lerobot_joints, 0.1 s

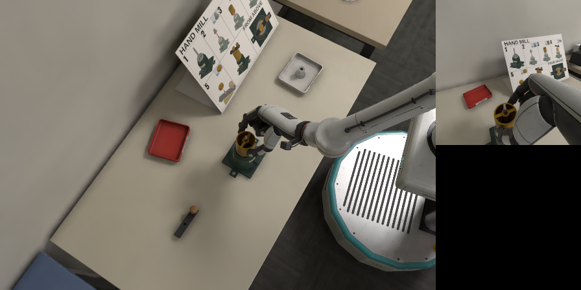R joints -32 13 118 -88 38 148, 658 253 945, 45 38 -81, 65 -76 1, 30, tips 22 31 177, 22 103 178, 9 62 95, -14 58 85, -30 57 77. Torso joints 463. Camera 540 695 2119, 16 -32 -94, -93 -36 -3
{"j1.pos": -32.5, "j2.pos": 13.4, "j3.pos": 118.3, "j4.pos": -88.1, "j5.pos": 38.0, "j6.pos": 148.2, "grip.pos": 22, "thumb_x.pos": 21.6, "thumb_y.pos": 30.7, "thumb_z.pos": 176.5, "index_x.pos": 21.9, "index_y.pos": 102.8, "index_z.pos": 177.7, "middle_x.pos": 9.3, "middle_y.pos": 61.9, "middle_z.pos": 95.2, "ring_x.pos": -13.7, "ring_y.pos": 57.8, "ring_z.pos": 85.3, "little_x.pos": -30.2, "little_y.pos": 57.4, "little_z.pos": 76.7, "t1.pos": 463.2}

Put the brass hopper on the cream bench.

{"j1.pos": -32.5, "j2.pos": 13.1, "j3.pos": 118.1, "j4.pos": -87.4, "j5.pos": 38.2, "j6.pos": 147.2, "grip.pos": 12, "thumb_x.pos": 23.3, "thumb_y.pos": 53.3, "thumb_z.pos": 171.6, "index_x.pos": 24.4, "index_y.pos": 80.8, "index_z.pos": 172.9, "middle_x.pos": 9.3, "middle_y.pos": 61.7, "middle_z.pos": 92.2, "ring_x.pos": -13.8, "ring_y.pos": 58.3, "ring_z.pos": 82.4, "little_x.pos": -29.8, "little_y.pos": 57.7, "little_z.pos": 75.5, "t1.pos": 463.3}
